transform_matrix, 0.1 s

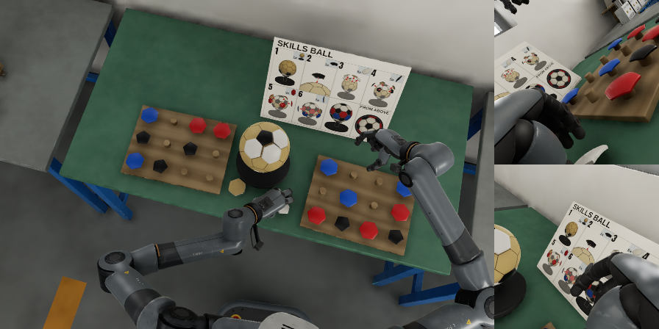R 615 -199 1051, -16 39 -91, 93 37 0, 40, tips 17 7 124, 27 85 125, 6 44 75, -13 40 67. L 502 9 811, 27 -25 -93, -65 66 -37, 36, tips 17 -21 123, 26 -74 125, 6 -74 125, -13 -40 67. Base. Camera 103 66 2334, 32 4 -95, 13 -99 0
right matrix: -0.338 0.928 -0.155 0.615 0.842 0.372 0.392 -0.199 0.421 0.002 -0.907 1.051; gripper: 0.040; thumb: 0.017 0.007 0.124; index: 0.027 0.085 0.125; middle: 0.006 0.044 0.075; ring: -0.013 0.040 0.067
left matrix: -0.707 -0.652 0.275 0.502 -0.707 0.659 -0.255 0.009 -0.015 -0.374 -0.927 0.811; gripper: 0.036; thumb: 0.017 -0.021 0.123; index: 0.026 -0.074 0.125; middle: 0.006 -0.074 0.125; ring: -0.013 -0.040 0.067
base: 0.000 0.000 0.000

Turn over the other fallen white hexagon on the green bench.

right thumb: 0.017 0.007 0.123
left matrix: -0.707 -0.652 0.275 0.501 -0.707 0.659 -0.254 0.011 -0.016 -0.374 -0.927 0.812; gripper: 0.040; thumb: 0.017 -0.017 0.123; index: 0.026 -0.077 0.125; middle: 0.006 -0.077 0.125; ring: -0.013 -0.040 0.066
